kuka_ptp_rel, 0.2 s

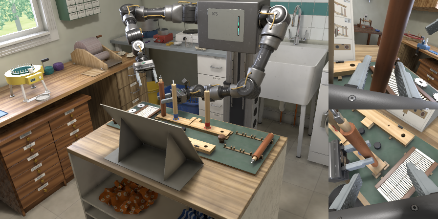R joints 101 66 -122 121 -26 -4 -97, 498 -276 202, 38 55 -74, 82 -57 0, 80. L joints 33 -4 -96 77 57 -23 -153, 516 -178 128, 85 -52 1, -52 -85 0, 43. Torso joints 881. Base. Camera 1664 754 826, -69 -56 -46, -59 80 -8

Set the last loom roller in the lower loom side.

; hold
